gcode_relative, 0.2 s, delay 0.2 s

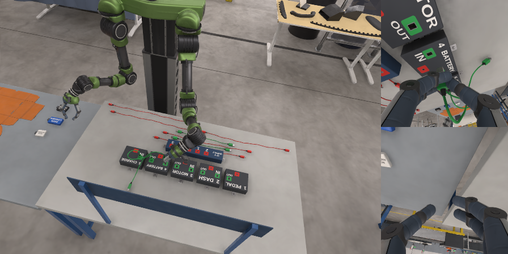R 489 -406 107, 59 0 -81, -27 94 -19, 27, tips 0 -23 146, 12 21 147, -12 21 146. L 640 257 139, 2 -52 -86, 90 -37 24, 0, tips 0 10 145, 12 2 143, -12 -16 146. Base. Camera 1242 441 1203, -63 -7 -78, -22 97 8

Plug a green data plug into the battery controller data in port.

T1 G91 G1 X0.0 Y0.0 Z0.0 A0.0 B0.0 C0.0 S26.9
T2 G91 G1 X-0.7 Y0.2 Z-9.6
